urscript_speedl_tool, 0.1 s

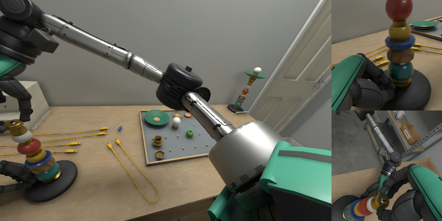R -310 214 202, 1 100 1, -57 1 -82, 22, tips 14 28 124, 24 64 125, 6 64 124, -10 40 59, -21 40 53. L -348 433 174, 58 79 22, -1 27 -96, 0, tips 14 -42 124, 21 -51 126, 4 -52 125, -12 -49 120, -28 -53 109. Base. Head -41 24. Camera 473, 8 55 83, 99 -15 0

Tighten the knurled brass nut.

speedl(in_tool([0.010, 0.001, 0.002, -0.03, 0.00, 2.00]), a=5) # right
rq_move(238) # right
set_thumb([0.007, 0.011, 0.000]) # right
set_index([0.000, -0.009, 0.001]) # right
set_middle([-0.005, -0.015, 0.011]) # right
set_ring([0.000, 0.000, 0.000]) # right
set_little([0.001, 0.008, -0.014]) # right
speedl(in_tool([0.000, 0.000, 0.000, 0.00, 0.00, 0.00]), a=5) # left
rq_move(255) # left
set_thumb([0.000, 0.000, 0.000]) # left
set_index([0.000, 0.000, 0.000]) # left
set_middle([0.000, 0.000, 0.000]) # left
set_ring([0.000, 0.000, 0.000]) # left
set_little([0.000, 0.000, 0.000]) # left
set_base([0.000, 0.000, 0.00])
set_head([0.00, 0.00])
